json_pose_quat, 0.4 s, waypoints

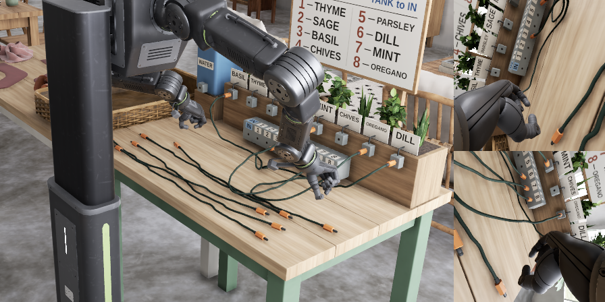R 356 -416 71, 12 -41 -91, 95 31 -1, 9, tips 14 24 90, 14 55 92, 6 37 62, -8 34 55, -18 33 50. L 357 158 75, 10 40 -91, -95 31 3, 8, tips 14 -25 91, 14 -55 92, 6 -37 62, -8 -34 56, -18 -33 50. Base. Camera -812 -1364 826, 60 69 -39, 76 -64 4
{"right": {"position": [0.356, -0.416, 0.071], "rotation": [0.171, 0.574, 0.790, -0.133], "gripper": 0.009, "thumb": [0.014, 0.024, 0.090], "index": [0.014, 0.055, 0.092], "middle": [0.006, 0.037, 0.062], "ring": [-0.008, 0.034, 0.055], "little": [-0.018, 0.033, 0.050]}, "left": {"position": [0.357, 0.158, 0.075], "rotation": [0.159, -0.571, 0.794, 0.134], "gripper": 0.008, "thumb": [0.014, -0.025, 0.091], "index": [0.014, -0.055, 0.092], "middle": [0.006, -0.037, 0.062], "ring": [-0.008, -0.034, 0.056], "little": [-0.018, -0.033, 0.050]}, "base": [0.000, 0.000, 0.000]}

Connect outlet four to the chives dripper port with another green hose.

{"right": {"position": [0.342, -0.440, 0.033], "rotation": [0.159, 0.629, 0.749, -0.132], "gripper": 0.010, "little": [-0.018, 0.033, 0.049]}, "left": {"position": [0.346, 0.191, 0.034], "rotation": [0.160, -0.627, 0.751, 0.134], "gripper": 0.009, "index": [0.015, -0.055, 0.092], "ring": [-0.009, -0.034, 0.055], "little": [-0.018, -0.033, 0.049]}}
